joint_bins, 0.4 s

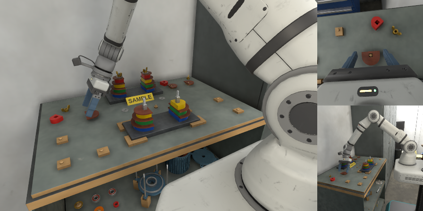R joints -12 45 96 47 41 68, 621 234 52, 1 50 -87, 100 -4 -1, 78. Torso joints 507. Base. Camera -33 296 372, 78 -42 -46, -48 -88 -1

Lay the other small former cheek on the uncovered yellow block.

128 129 128 129 128 127 182 128 128 128 128
